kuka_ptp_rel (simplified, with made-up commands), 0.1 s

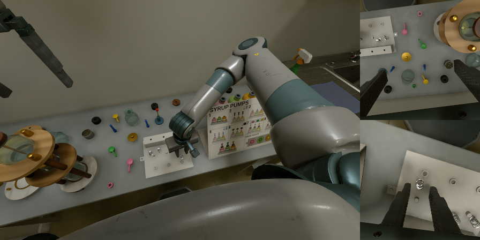R joints 87 22 -120 138 -116 73 -65, 341 -86 875, 0 -1 -100, -12 99 -1, 36. L joints 130 51 -99 118 -57 98 -113, 455 260 1280, 0 0 -100, 0 100 0, 128. Torso joints 775. Base. Head -15 55. Camera 125 -18 1489, 55 -15 -82, -26 -97 0

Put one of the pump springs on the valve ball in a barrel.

R: PTP_REL {A1 -1.07, A2 0.05, A3 -0.64, A4 -0.70, A5 -1.30, A6 -0.15, A7 -0.20}
